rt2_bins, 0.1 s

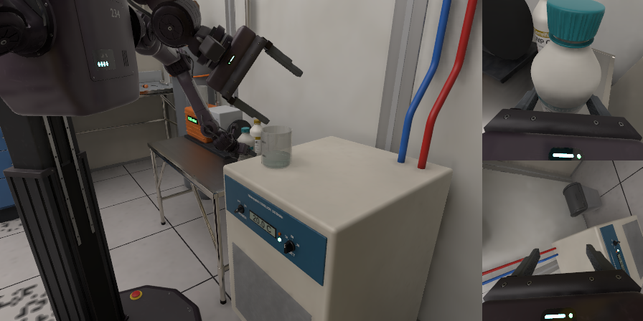R 507 -75 1101, 76 26 -60, -56 -22 -80, 90. L 298 683 708, 32 78 -53, 93 -37 1, 82. Camera 549 -613 1184, -19 91 -36, 98 20 -3

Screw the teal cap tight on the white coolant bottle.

0 128 128 128 128 128 128 46 128 128 128 128 128 128 88
